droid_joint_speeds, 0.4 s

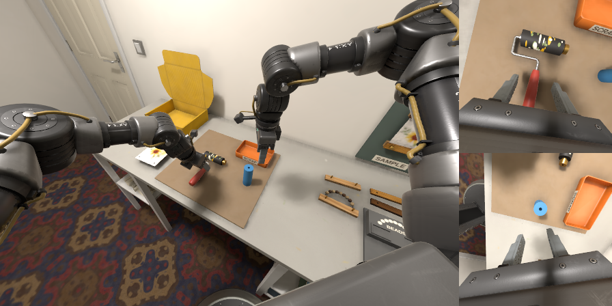R joints 119 32 -118 111 -70 19 -85, 498 -242 1006, 0 0 -100, 95 -32 0, 46. L joints 95 2 -117 77 -44 -2 122, 629 -33 874, 30 -31 -91, -72 -70 0, 68. Torso joints 714. Base. Head -16 44. Camera 129 -22 1414, 69 -20 -69, -27 -96 0

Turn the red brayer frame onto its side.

[0.01, 0.00, -0.01, 0.01, 0.01, 0.00, 1.97, 0.59, -0.19, -0.15, -0.06, -0.35, 0.09, 0.04, -0.15, 0.47, -0.001, 0.000, 0.000, 0.000, 0.00, 0.00]
